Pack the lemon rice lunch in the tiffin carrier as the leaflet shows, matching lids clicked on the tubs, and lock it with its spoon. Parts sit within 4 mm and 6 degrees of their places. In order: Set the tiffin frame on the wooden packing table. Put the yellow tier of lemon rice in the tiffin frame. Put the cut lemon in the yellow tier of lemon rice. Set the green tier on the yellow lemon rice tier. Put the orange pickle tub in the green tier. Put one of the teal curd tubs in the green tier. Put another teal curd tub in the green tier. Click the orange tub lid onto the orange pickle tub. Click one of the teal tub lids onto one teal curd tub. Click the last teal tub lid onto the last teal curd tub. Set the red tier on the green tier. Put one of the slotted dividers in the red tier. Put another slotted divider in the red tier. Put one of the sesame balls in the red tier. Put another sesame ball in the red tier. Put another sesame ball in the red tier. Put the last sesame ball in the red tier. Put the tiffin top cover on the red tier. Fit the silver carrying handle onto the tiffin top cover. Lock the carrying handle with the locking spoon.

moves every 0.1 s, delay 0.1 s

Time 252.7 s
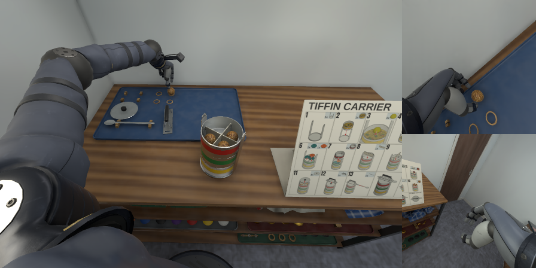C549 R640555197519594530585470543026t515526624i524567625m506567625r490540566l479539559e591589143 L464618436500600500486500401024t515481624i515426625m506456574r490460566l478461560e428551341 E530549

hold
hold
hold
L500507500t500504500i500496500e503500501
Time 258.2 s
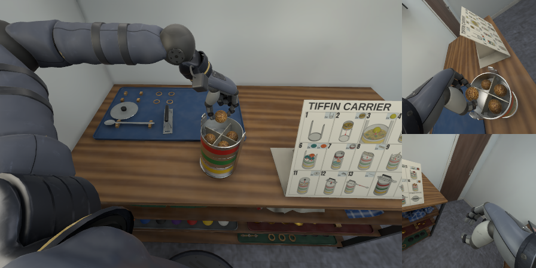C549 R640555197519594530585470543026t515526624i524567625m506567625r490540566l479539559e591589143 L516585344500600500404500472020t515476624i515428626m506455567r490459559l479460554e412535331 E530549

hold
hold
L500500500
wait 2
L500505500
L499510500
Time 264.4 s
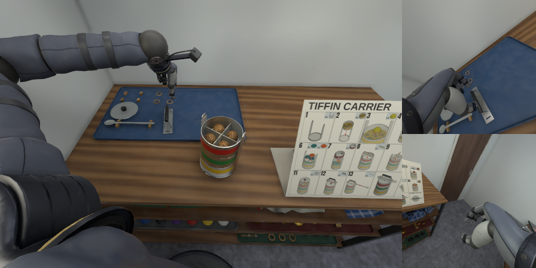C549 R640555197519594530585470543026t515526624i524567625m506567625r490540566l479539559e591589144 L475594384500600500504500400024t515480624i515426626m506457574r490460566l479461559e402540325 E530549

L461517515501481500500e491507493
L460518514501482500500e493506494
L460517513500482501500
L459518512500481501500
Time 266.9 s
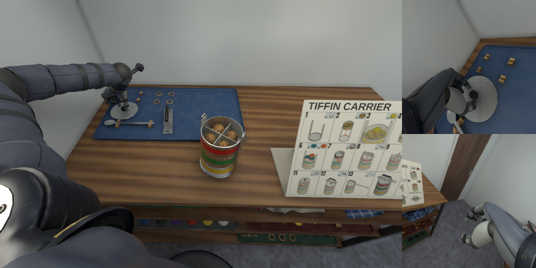C549 R640555197519594530585470543026t515526624i524567625m506567625r490540566l479539559e591589143 L412628404500600500586500448017t515476624i515431625m506456573r490460565l479461558e399551323 E530549

hold
hold
hold
Lt500496500i500504500
hold
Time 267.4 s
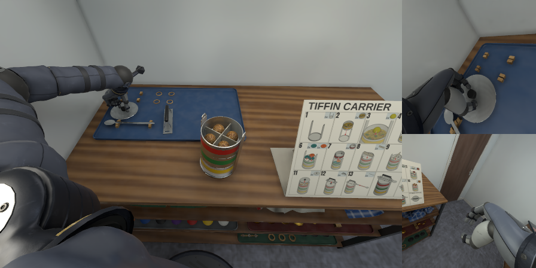C549 R640555197519594530585470543026t515526624i524567625m506567625r490540566l479539559e591589144 L412629404500600500586500448019t515477624i515429625m506456574r490459566l479461559e399551324 E530549

Li500504500
Lt500497500i500504500
Lt500497500i500504500
Li500504500
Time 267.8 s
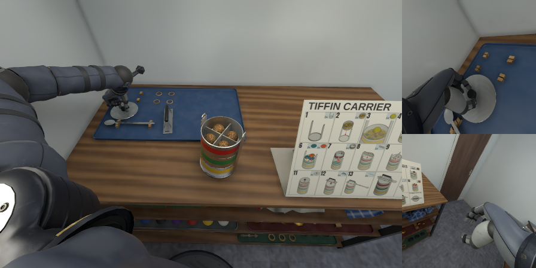C549 R640555197519594530585470543026t515526624i524567625m506567625r490540566l479539559e591589144 L412629404500600500586500448012t515473624i515434625m506456574r490459566l479461559e399551324 E530549

Lt500497500i500504500
Lt500501500i500501500
Lt500495499i500506498m500500499r500500499
Lt501490497i502511496m500500497r500500497l501500497
Lt501486496i502513496
Lm500500497r500500497
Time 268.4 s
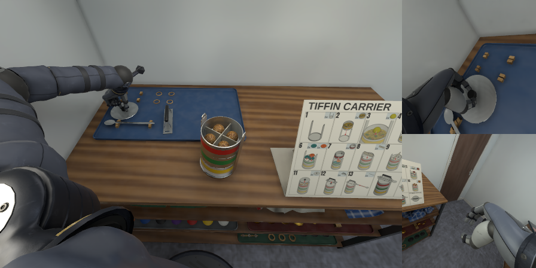C549 R640555197519594530585470543026t515526624i524567625m506567625r490540566l479539559e591589143 L412629404500600500586500448009t515471624i516438625m506456572r490459564l479461558e399551324 E530549

Lm500500497r500500497l501500498
Lm500500497l500500498
Lm500500497r500500497l500500498
Lm500500497r500500497l500500498
L501496499
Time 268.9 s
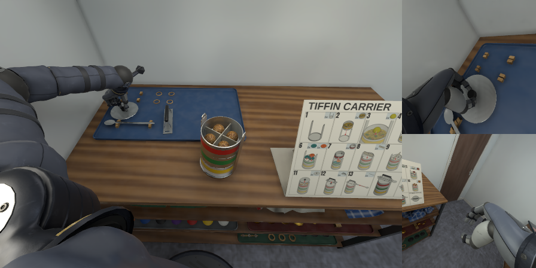C549 R640555197519594530585470543026t515526624i524567625m506567625r490540566l479539559e591589144 L412629404500600500586500448008t515470624i516438625m506456568r490460560l479461555e399551324 E530549

L502490499500501500500m500500497r500499497l500499498
L508481496500503500500
L518474490500505500500
L527469485500508500500m500499498r499499499l500499499
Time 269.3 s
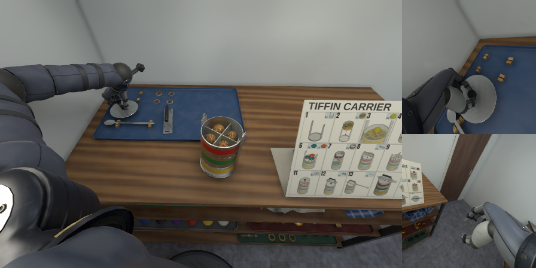C549 R640555197519594530585470543026t515526624i524567625m506567625r490540566l479539559e591589143 L414625403500600500585500447008t515470624i516437625m506456565r490459557l479460552e398551322 E530549

L534468481500510500500
L539469479500511500500
L541470479500512500500r500498499l500499499
L541472478499512500500
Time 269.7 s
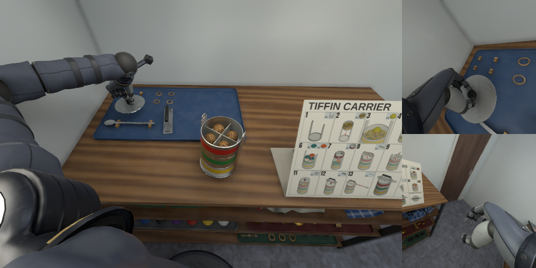C549 R640555197519594530585470543026t515526624i524567625m506567625r490540566l479539559e591589144 L428612396500600500576500436009t515470624i516437625m506455563r490458556l478459551e394550319 E530549

L541474477499512500500e504492503
L542474477500512500500e507490506
L543475477500513500500e508490507
L544476477499513499500e510490509
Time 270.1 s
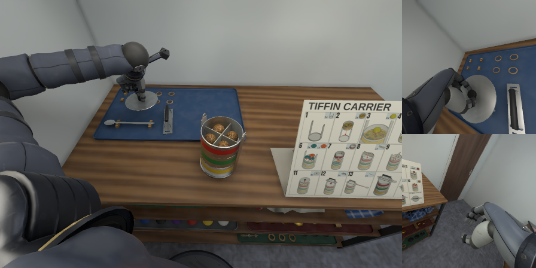C549 R640555197519594529585470543026t515526624i524567625m506567625r490540566l479539559e591589143 L445600386499600501564501423009t515470624i516437625m506455563r490457556l478458551e395547320 E530549

L543476478499513499500e514488511
L543477477499513500500e515487512
L544478476500513500500e519483513
L544479476500513500500
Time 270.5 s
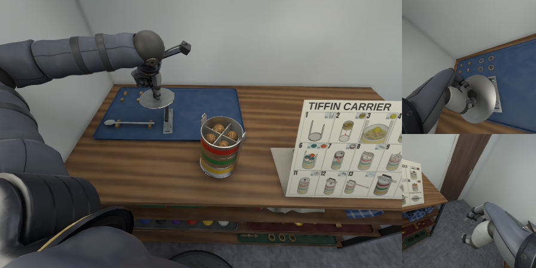C549 R640555197519594530585470543026t515526624i524567625m506567625r490540566l479539559e591589143 L467589375500600500545500411009t515470624i516437625m506455563r490457556l478458551e403540326 E530549

L545479477499513500500
L545481476499513500500
L545482476500513500500
L545483476500513499500e530480511
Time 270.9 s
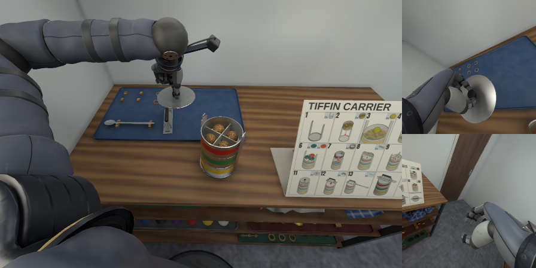C549 R640556197519594530585470543026t515526624i524567625m506567625r490540566l479539559e591589144 L483581366499600500530500405009t515470624i516437625m506455563r490457556l478458551e411534330 E530549

L546484475499514499500e532479510
L546486475500514500500e534482510
L546489475500514500500e537484509
L545494476499513500500e536487508
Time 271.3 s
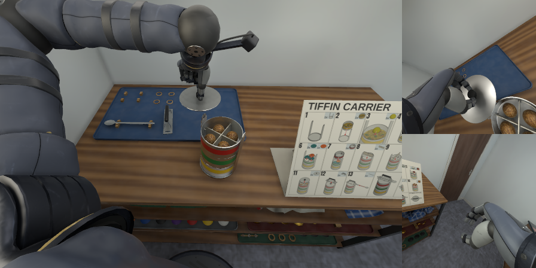C549 R640556197519594530585470543026t515526624i524567625m506567625r490540566l479539559e591589144 L506574354499600501507501400009t515470624i516437625m506455563r490457556l478458551e429524336 E530549

L542501478499512499500e536491506
L533511483500510499500t502487496
L520521489500506499500
L509525495500503500500
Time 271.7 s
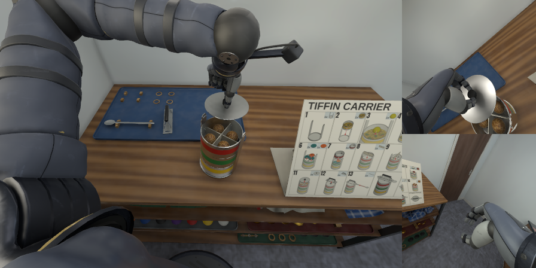C549 R640556197519594530585470543026t515526624i524567625m506567625r490540566l479539559e591589144 L520575346499600500492500400009t515470624i516437625m506455563r490457556l478458551e439522338 E530549

L502524499
L500516500
L500507499
hold
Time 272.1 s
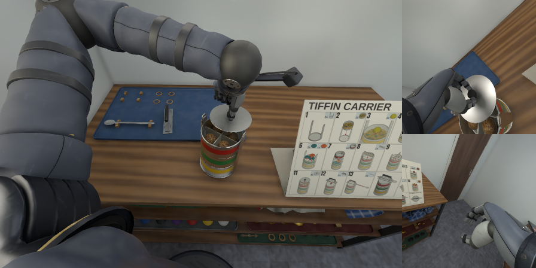C549 R640555197519594530585470543026t515526624i524567625m506567625r490540566l479539559e591589143 L523585344499600500489500401009t516470623i516437625m506455563r490457556l478458551e443526340 E530549

hold
hold
hold
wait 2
L495500495501500499500
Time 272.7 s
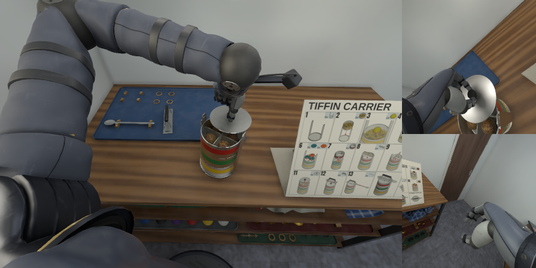C549 R640555197519594530585470543026t515526624i524567625m506567625r490540566l479539559e591589144 L523585344499600500490500401009t516470623i516437625m506455563r490457556l478458551e443526340 E530549

L491501489502500499500
L489501486502500499500
L489501486e494496498
L490501487
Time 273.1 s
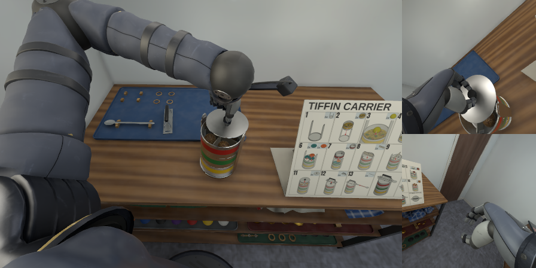C549 R640555197519594530585470543026t515526624i524567625m506567625r490540566l479539559e591589144 L520586340501600503490503401009t516470623i516437625m506455563r490457556l478458551e441526340 E530549

L492502489
L495503493
L497505495
L498506498
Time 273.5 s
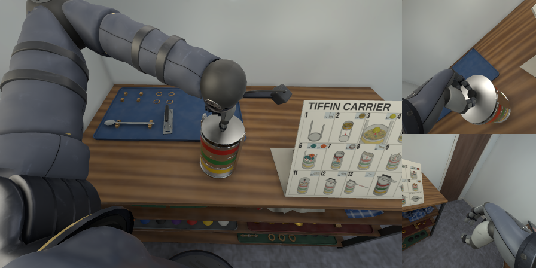C549 R640556197519594530585470543026t515526624i524567625m506567625r490540566l479539559e591590144 L517587336501600503490503401009t516470623i516437625m506455563r490457556l478458551e440526340 E530549

L499506499
L500504500
hold
hold
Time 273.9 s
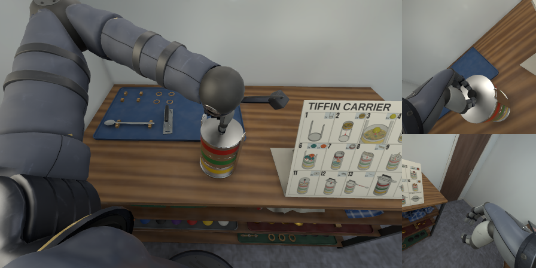C549 R640556197519594530585470543026t515526624i524567625m506567625r490540566l479539559e591589144 L516589336501600502490502401009t516470623i516437625m506455563r490457556l478458551e440527340 E530549

hold
Lt501494498i501506498
Lt500499500i500501500
Lt500501500i500498500
Lt500503500i500497500
Lt500504500i500496500
hold
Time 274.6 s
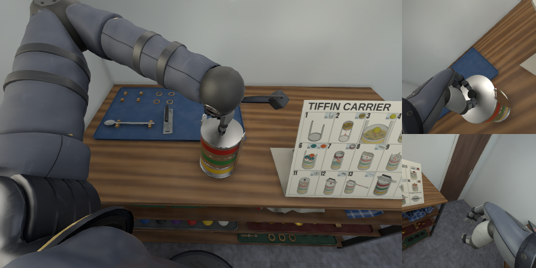C549 R640556197519594530585470543026t515526624i524567625m506567625r490540566l479539559e591589144 L516589336501600502490502401014t515473624i516434625m506455563r490457556l478458551e440527340 E530549

Li500497500m500501504r500502504l500501503
Lt500502500i500498500m500500506r500501503
Lm500500506r500502506l501502506
Lt500501501m500500506l501501503
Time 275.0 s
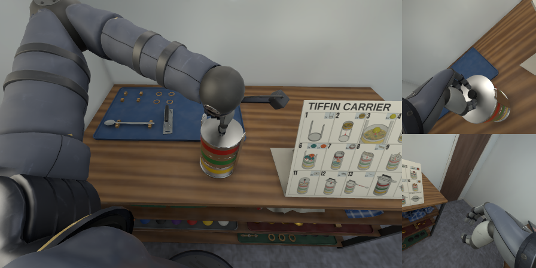C549 R640556197519594530585470543026t515526624i524567625m506567625r490540566l479539559e591589144 L516589336501600502490502401017t515476624i516431625m506455568r490458559l478460554e440527340 E530549

Lt500501501m500500502r500500504
Lm500500502r500500503l501501503
Li499499500m500500502
L500498500r500500502
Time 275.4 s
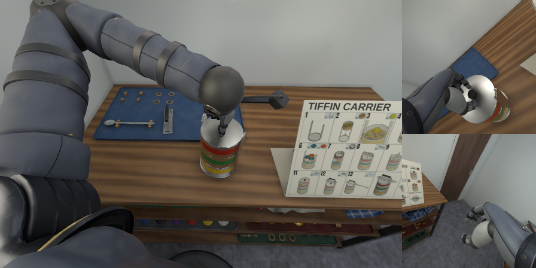C549 R640556197519594530585470543026t515526624i524567625m506567625r490540566l479539559e591589144 L516589336501600502490502401019t515477625i516430625m507456571r490459564l479461557e440527340 E530549

L500493500r500501501l500500502
L499487501m500500502r500501501
L497482502500501500500r500501501
L497484502500502500500
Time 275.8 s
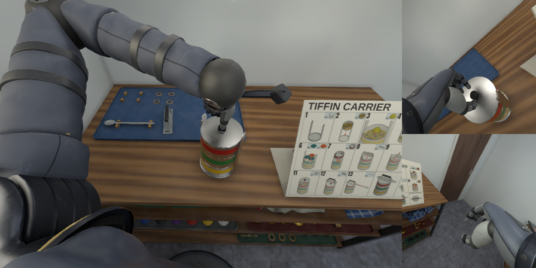C549 R640556197519594530585470543026t515526624i524567625m506567625r490540566l479539559e591589144 L516585336501600502489502401019t515477625i515429625m507456574r490460565l479461560e439526340 E530549

hold
hold
hold
L500500500
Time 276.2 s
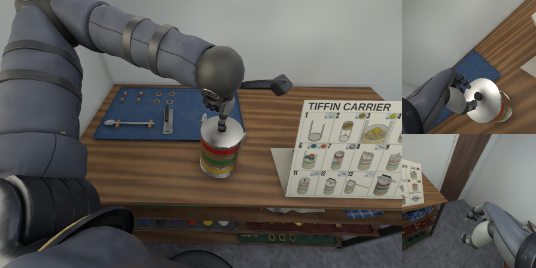C549 R640556197519594530585470543026t515526624i524567625m506567625r490540566l479539559e591590144 L516582336501600502488503401019t515477625i515429625m507456574r490460566l479461560e437525339 E530549

Lt500501500i500499501
Lt500508501i501490502m499500511
Lt500521501i503478501m498490532
Lt500530500i506471499m497457548
Lt500528497i505476497m498442539
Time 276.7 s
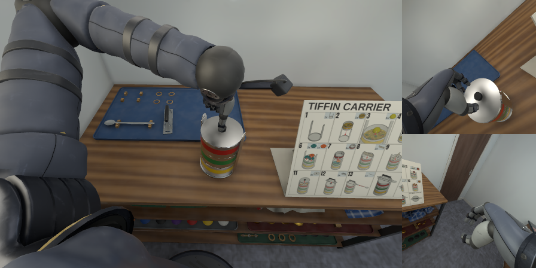C549 R640556197519594530585470543026t515526624i524567625m506567625r490540566l479539559e591589144 L516582336501600502488503401041t515489626i517414627m505453596r490460566l479461560e437525339 E530549

Li506486497m502449518
Lm503472502
hold
hold
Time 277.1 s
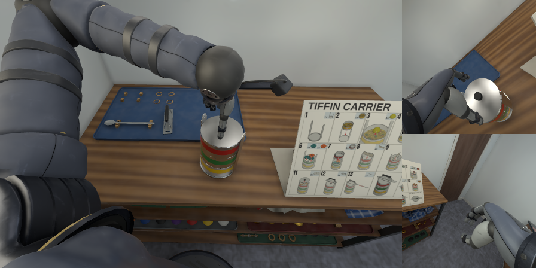C549 R640556197519594530585470543026t515526624i524567625m506567625r490540566l479539559e591589144 L516582336501600502488503401096t515512623i523397625m506396625r490460566l479461560e437525339 E530549

hold
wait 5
L498494503500502500500t500486502i500507500m500509500
L495488506500504500500t500482502i500510500m500512500
L488487511500508500500t500484501i500510500m500512500
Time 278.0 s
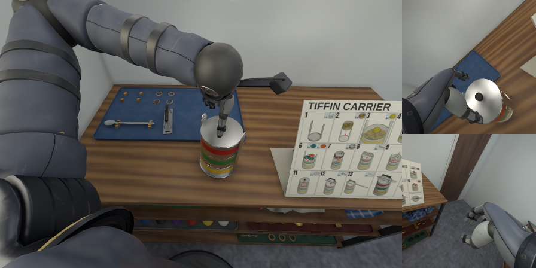C549 R640556197518594530585470543026t515526624i524567625m506567625r490540566l479539559e591589144 L515580337501600502486503401091t515506624i523401626m506398625r490460566l479461560e436525338 E530549

L483491517500513500500t500488500i501509499m500512500
L478496522500516500500t500489500i501511500m500512500e454516486
L476500524500518500500t500486500i500512500m500512500e452520483
L476503524500518500500t500487500i500512500m500512500e454522481
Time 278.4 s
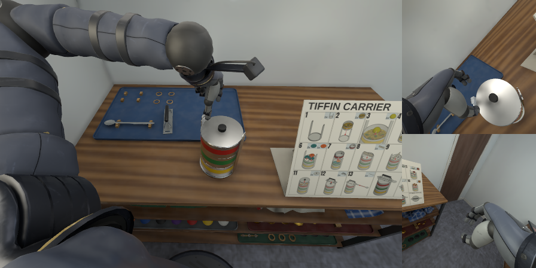C549 R640556197518594530585470543026t515526624i524567625m506567625r490540566l479539559e591589144 L508577345501600502467502406059t515489625i524415625m506414625r490460566l479461560e421528334 E530549

L476506524500518500500t500490500i500512500m500512500
L476507524500519500500t500493500i500511500m500512500
L476508525500519500500t500499500i500502500m500501500l500500499
L475510525500519500500t501493498i499503499m500503499r500500498l500499498
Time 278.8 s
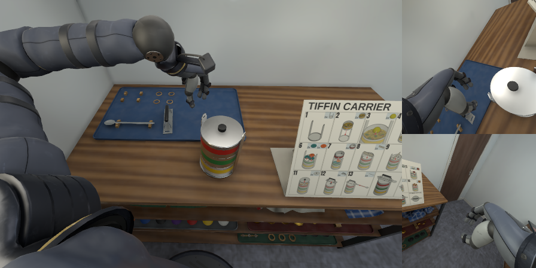C549 R640555197518594530585470543026t515526624i524567625m506567625r490540566l479539559e591589144 L497580355501600501442502418033t515477625i524429626m506429625r490460566l479461560e404538326 E530549

L475512525500519501500t500500499i500501500m500501500r500500501l500500499
L476513524500518501500t500495499i500505499m500505499r500500499
L475513525500518500500t500492498i500506499m500506499r500500497l500500498
L474515524500519500500t500502501i500499500m500500501r500500501l500500501
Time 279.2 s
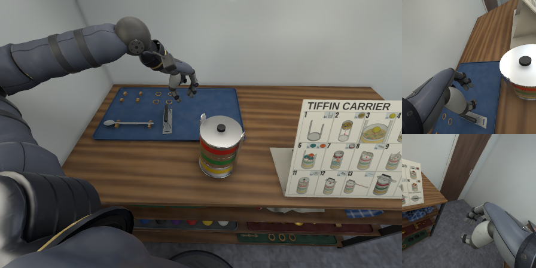C549 R640556197518594530585470543026t515526624i524567625m506567625r490540566l479539559e590589143 L487585366501600500422501437027t515473623i524432625m506431625r490460565l478461559e394546319 E530549

L475518525500519500500t500498500i500501500m500501500r500500501l501500500
L477520525501519501500t500505502i500497501m500498501l501500502
L477522525501519501500i500500501m500500501r500500501
L476525524500519500500m500500501l500500501
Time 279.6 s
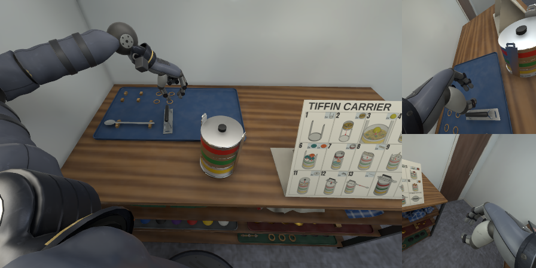C549 R640556197518594530585470543026t515526624i524567625m506567625r490540566l479539559e591589143 L476593376500600500408500461026t515473624i524432625m506432625r490460566l479461559e393549317 E530549

L476529524500519500500t500501500
L479533521501516501500e511501511
L484535516501513501500e511501511
L490529510501508500500
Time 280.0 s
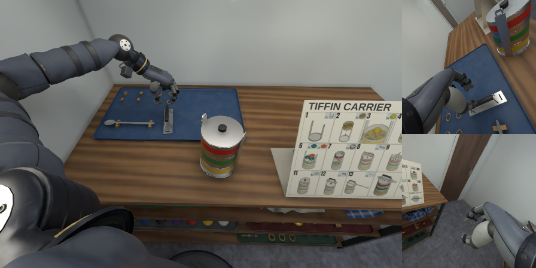C549 R640556197519594530585470543026t515526624i524567625m506567625r490540566l479539559e591589143 L466608387500600500401500487028t515474624i524432626m506432626r490460566l479461560e398550322 E530549

L495522504501504500500
L498511501
L500503500
L501500500
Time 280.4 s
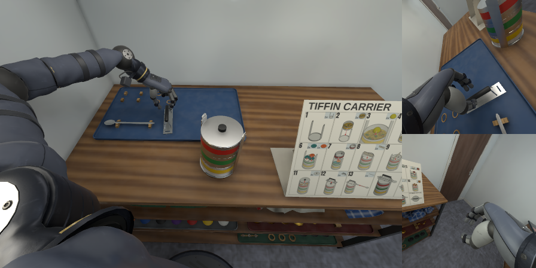C549 R640555197519594530585470543026t515526624i524567625m506567625r490540566l479539559e591589144 L465614388500600500400500490028t515474624i524432626m506432626r490460566l479461560e399551324 E530549

hold
hold
hold
L500506500
L501512500
